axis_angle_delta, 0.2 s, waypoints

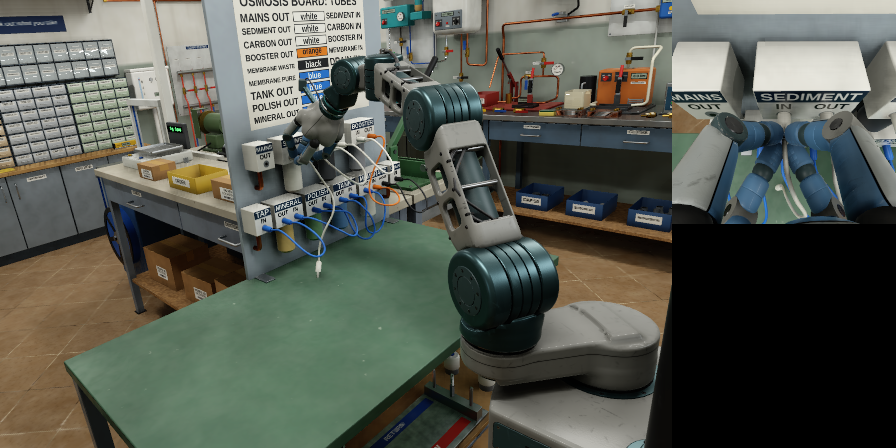R 756 -44 304, 73 -2 -68, -50 -69 -52, 9, tips 0 -14 157, 14 0 156, 0 14 158, -13 0 158. Base. Camera -109 712 538, 67 -66 -34, -72 -69 -8

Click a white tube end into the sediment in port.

position: -1.4 0.0 0.8; rotation: -0.23 -0.95 0.21 0.2; gripper: 4.4; thumb: 0.0 -1.8 0.1; index: 1.8 0.0 0.1; middle: 0.0 1.9 0.0; ring: -2.0 0.0 0.0
base: 0.0 0.0 0.0
